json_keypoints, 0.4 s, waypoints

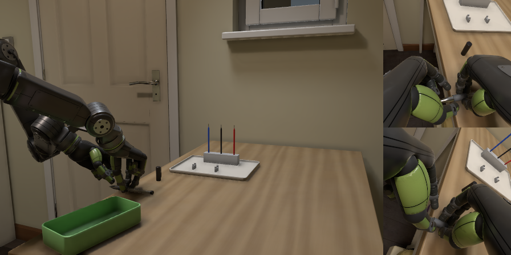R 526 113 14, -1 0 -100, 24 97 0, 6, tips 13 34 124, 22 54 125, 4 55 124, -11 43 56, -22 42 51. L 490 117 29, 69 -25 -68, -10 -96 25, 13, tips 15 -27 124, 15 -66 125, 6 -44 74, -10 -40 66, -21 -39 60. Base. Camera 929 -667 317, -27 95 -17, 96 27 -2
{"right": {"points": [526.6, 112.4, 134.4, 522.4, 100.3, 14.4, 528.7, 125.1, 14.5], "thumb": [12.7, 33.8, 124.2], "index": [21.5, 53.9, 124.9], "middle": [3.9, 54.7, 123.7], "ring": [-10.6, 42.9, 55.7], "little": [-22.4, 41.7, 50.6]}, "left": {"points": [407.4, 147.1, 111.0, 488.3, 101.5, 33.3, 491.7, 133.2, 25.2], "thumb": [15.4, -27.2, 124.5], "index": [15.2, -66.4, 125.3], "middle": [6.5, -43.8, 74.3], "ring": [-9.9, -40.3, 66.2], "little": [-21.4, -39.3, 60.0]}, "base": [0.0, 0.0, 0.000]}

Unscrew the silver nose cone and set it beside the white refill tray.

{"right": {"points": [525.8, 111.5, 124.0, 521.6, 101.5, 4.0, 526.4, 121.0, 3.9], "thumb": [19.1, 65.6, 110.3], "index": [20.6, 38.8, 118.6], "middle": [4.9, 43.4, 118.3], "ring": [-10.8, 43.1, 55.6], "little": [-22.1, 41.7, 50.5]}, "left": {"points": [408.3, 148.2, 104.7, 489.5, 106.7, 25.7, 491.9, 129.5, 19.9], "thumb": [15.4, -35.2, 122.5], "index": [16.2, -59.4, 123.3], "middle": [6.4, -43.7, 73.4], "ring": [-9.9, -40.2, 65.7], "little": [-21.1, -39.6, 59.3]}, "base": [0.0, -0.1, 0.000]}
